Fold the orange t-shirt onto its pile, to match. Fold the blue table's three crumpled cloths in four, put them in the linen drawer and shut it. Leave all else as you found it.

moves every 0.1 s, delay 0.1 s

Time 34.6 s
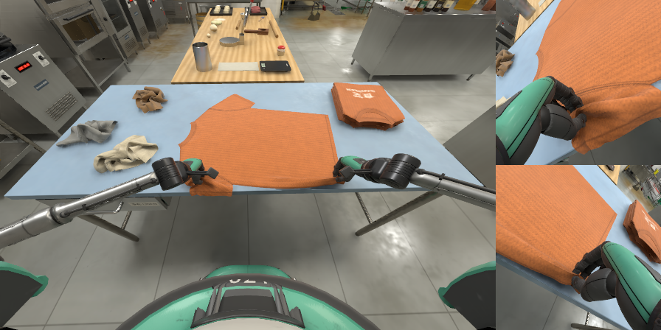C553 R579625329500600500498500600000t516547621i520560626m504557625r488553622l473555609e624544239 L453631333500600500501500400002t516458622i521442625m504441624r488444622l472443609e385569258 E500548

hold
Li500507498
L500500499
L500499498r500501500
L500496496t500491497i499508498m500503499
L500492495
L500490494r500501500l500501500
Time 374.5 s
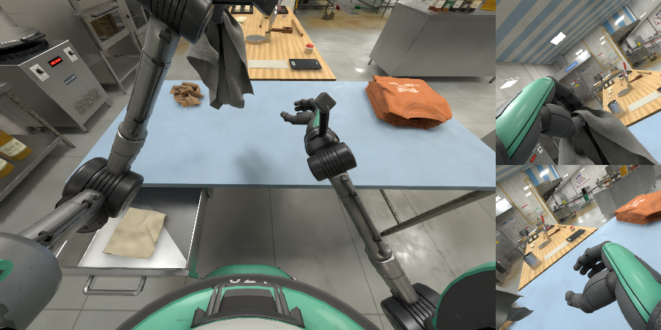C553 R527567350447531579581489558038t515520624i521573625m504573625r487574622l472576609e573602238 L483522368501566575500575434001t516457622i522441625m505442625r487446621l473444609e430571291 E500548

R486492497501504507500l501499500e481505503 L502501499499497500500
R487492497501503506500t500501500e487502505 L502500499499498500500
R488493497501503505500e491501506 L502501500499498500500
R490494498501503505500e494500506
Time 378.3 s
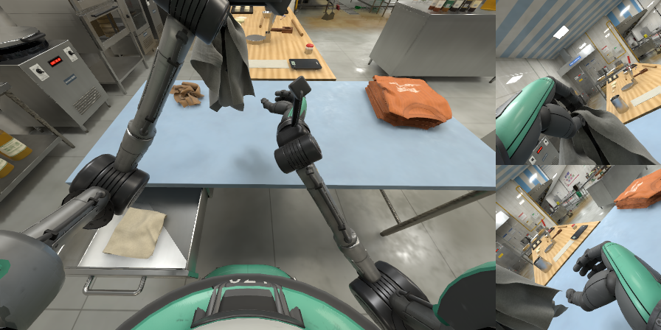C553 R514561353445521581582500557032t515524624i521570625m504570625r487571621l473573609e564602248 L484523367497568573504573432001t516457622i522441625m505442625r487446621l473444609e432571292 E500548

R490499513500495500500t500504500i500499500
R489499513500495500500t500502500i500499500l500499500
R490500512500496500500t500503500i500498500m500498500r500499500l500499500e501495513
R490499512500497500500t500499500i500499500m500499500e506493516
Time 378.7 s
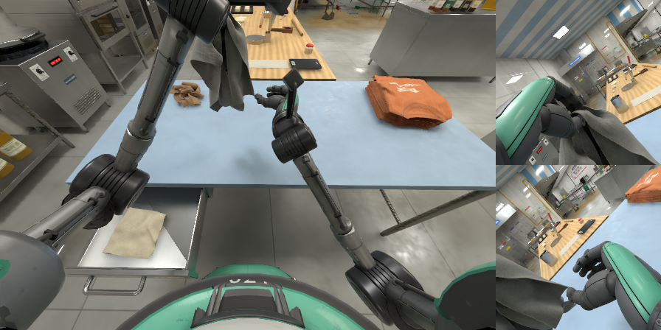C553 R509561358439521577578500562027t515526624i521569625m504569625r487569621l473571609e563600253 L484523367497568573504573432001t516457622i522441625m505442625r487446621l473444609e432571292 E500548

R490501512500498500500e508492518
R490501511e502494515
R491502510
R492502508
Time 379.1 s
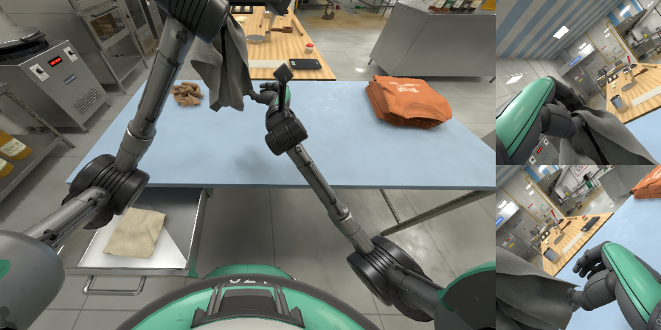C553 R505561363438521576577500563028t515525624i521568625m505568625r487569621l473571609e564598259 L484523367497568573503573432001t516457622i522441625m505442625r487446621l473444609e432571292 E500548

R493503507e498497507
R494502507e502495509
R496502506e504495509
R497502505e504495507
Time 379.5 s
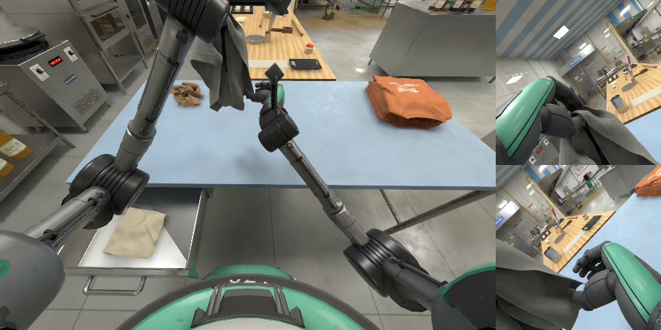C553 R502563366438521576577500563028t515525624i521568625m505568625r487569621l473571609e564596263 L484523367497568573504573432001t516457622i522441625m505442625r487446621l473444609e432571292 E500548

R498501503e502497505
R498500501
R499501500
hold
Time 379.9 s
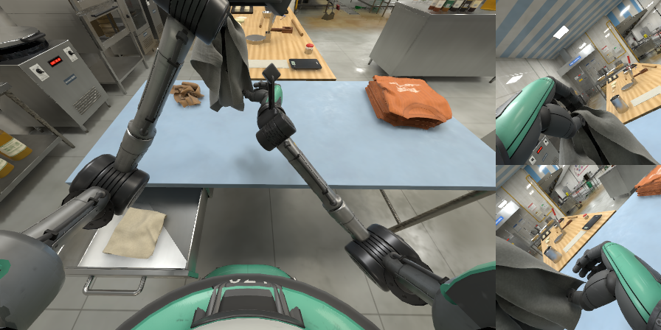C553 R501563367438521576577500563028t515525624i521568625m505568625r487569621l473571609e565596264 L484523367497568573504573432001t516457622i522441625m505442625r487446621l473444609e432571292 E500548

L500499500
hold
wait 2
R499499500t500502500i500499500m499499500r500499500l500498500
Rt500503500r500496500l500496500
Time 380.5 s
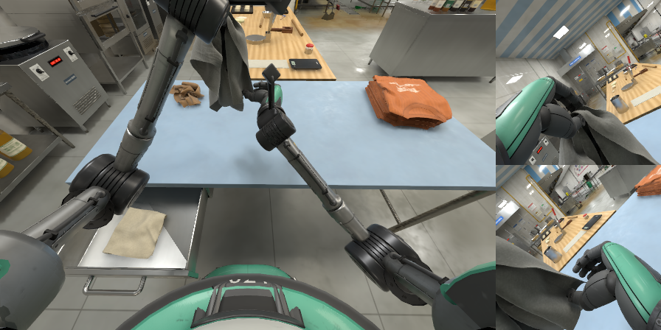C553 R501563367438521576577500563028t515525624i521568625m504568625r487569621l473571609e565596264 L484523368497568573504573432001t516457622i522441625m505442625r487446621l473444609e432571292 E500548

R499498500t500508498i500496499m500497499
R499498500t500504500i500496500m500495500r500496500l500496500
R498498501r500497500
Rt500498501i500500501m500500501
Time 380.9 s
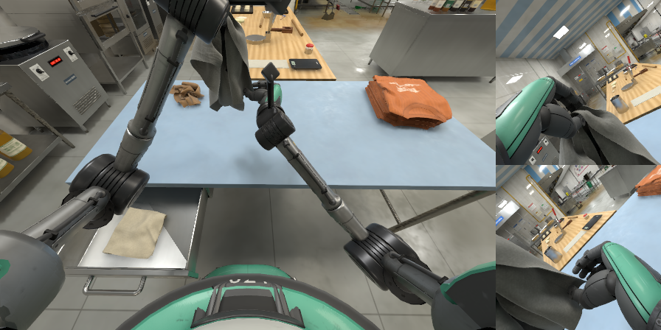C553 R501563368438521576577500563018t515531624i521564625m504564625r487564621l472566609e564595264 L484523368497568573504573432001t516457622i522441625m505442625r487446621l473444609e432571292 E500548

Rt500504499i500498499m500499499r500495500l500495500
Rt500501500i500498500m500499500r500499500l500499500
Rt500501500i500499500r500496500l500496500
Rt500505499i500498500m500498500
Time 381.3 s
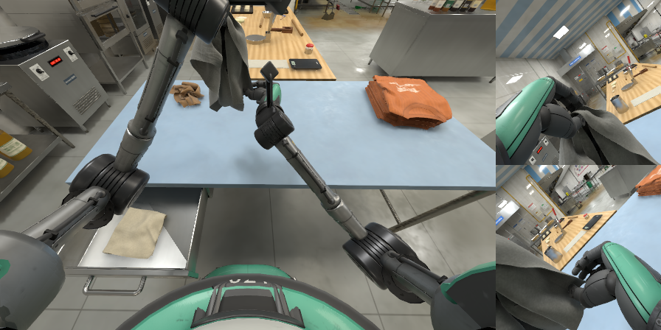C553 R501563368438521576577500563015t515532624i521562625m504562625r487561622l472563609e564595264 L484523368497568573504573432001t516457622i522441625m505442625r487446621l473444609e432571292 E500548

Rt500499500i500499500m500499500r500499500l500499500
Rt500505499i500497499m500498499r500498500l500498500
Rt500499501i500499500m500499500r500502500l500502500
Rt500502500r500498500l500498500
Rt500506498i500497499m500498499r500498500l500498500
Rt500501500i500498500m500498500r501500500l501500500
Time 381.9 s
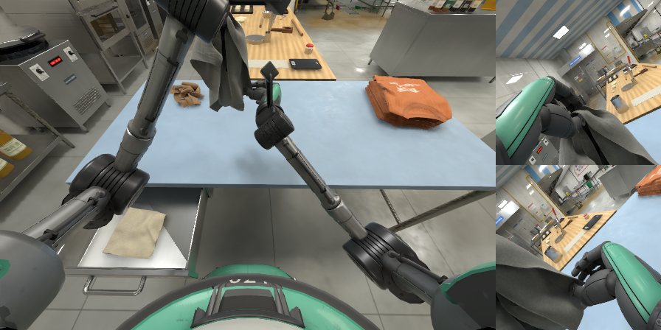C553 R501563368438521576577500563008t515537623i521560625m504560625r487557622l472559609e564595264 L484523368497568573504573432001t516457622i522441625m505442625r487446621l473444609e432571292 E500548

Rt500503499i500499500m500499500r500498500l501498500
Rt501507498i500497499m500498499
Rt501513496i500494498m500497499l500498500
hold
Rt501509497r500499500l500499500
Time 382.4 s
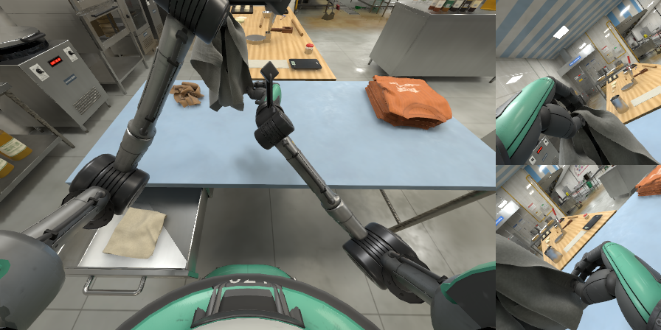C553 R501563368438521576577500563000t516543622i521557624m504557624r487556622l473558609e564595264 L484523368497568573504573432001t516457622i522441625m505442625r487446621l473444609e432571292 E500548

Ri500494498m500497499
Rt501509497r500498500l500498500
Ri499493498
hold
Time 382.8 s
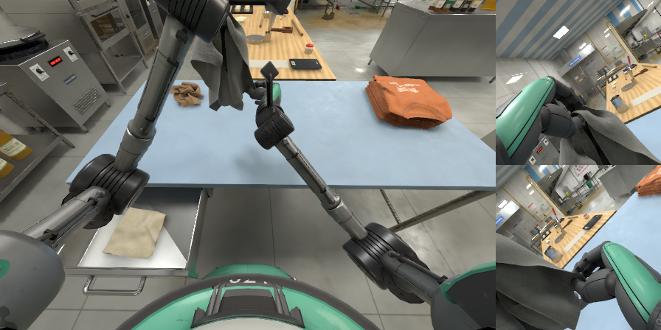C553 R501563368438521576577500563000t516544622i521558624m504556624r487555622l473556609e564595264 L484523368497568573504573432001t516457622i522441625m505442625r487446621l473444609e432571292 E500548

Rm501497499
Rt501509496r500499500l500499500
Ri500492497
hold
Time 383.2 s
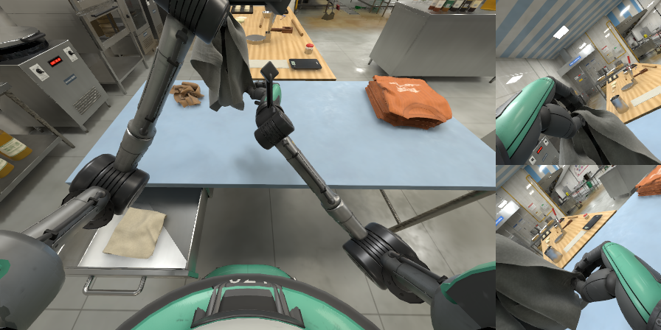C553 R501563368438521576577500563000t516544622i521558625m504555624r487553622l472555609e564595264 L484523368497568573504573432001t516457622i522441625m505442625r487446621l473444609e432571292 E500548

hold
hold
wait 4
R501498500500499499500 L499500500500500499500
R503497499500499498500 L498501500500500498500
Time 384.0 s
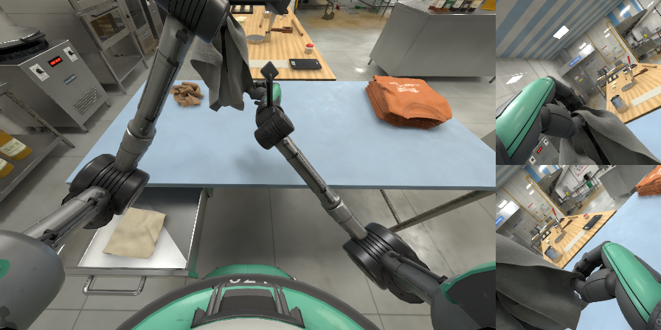C553 R501563368438521576577500563000t516544622i521558625m504555624r487553622l472555609e564595264 L484523368497568573504573432001t516457622i522441625m505442625r487446621l473444609e432571292 E500548

R505496499501499498500 L497502500500501497500
R506496500501498497500 L496502499499501497500
R507495500501498496500 L495502500499501496500
R508493500501498496500 L495502500499501495500
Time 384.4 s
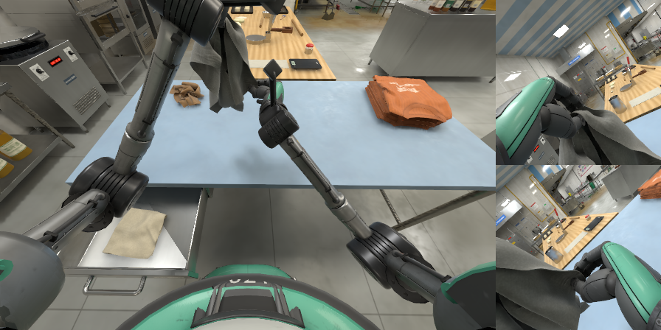C553 R503561368437523574576496565000t516544622i521558625m504555624r487553622l472555609e567594265 L483524367501569573506573431001t516457622i522441625m505442625r487446621l473444609e431572291 E500548

R508492499501497495500 L495503500500501494500
R509492499502497494500 L495503500500501494500
R510492500502497494500 L495504500499501493500
R510491500502496494500 L495504500499501493500
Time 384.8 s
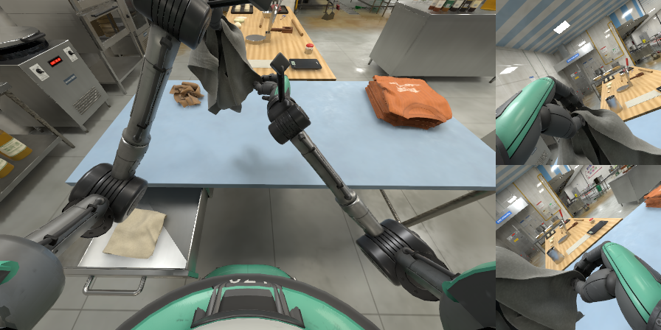C553 R506558367436526572572489568000t516544622i521558625m504555624r487553622l472555609e573592266 L481525368508569572511571431001t516457622i522441625m505442625r487446621l473444609e431575289 E500548

R511491500502496494500 L495505500499501492500
R511490500502496493500e520489504 L495505500499501492500
R511489500502496493500e521487505 L495505500499502491500
R511488499502496492500 L496505500499502491500
